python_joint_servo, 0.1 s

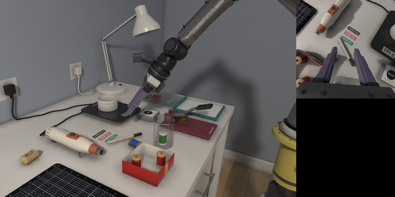R joints -17 15 30 95 45 9 125, 508 184 127, 50 27 -83, 48 -88 1, 41. Camera 125 757 432, 45 -81 -37, -87 -49 3
arm.servo_j([-0.300, 0.258, 0.532, 1.655, 0.790, 0.151, 2.184])
arm.gripper.move(0.041)

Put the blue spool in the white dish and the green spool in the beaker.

arm.servo_j([-0.333, 0.305, 0.434, 1.747, 0.742, 0.081, 2.305])
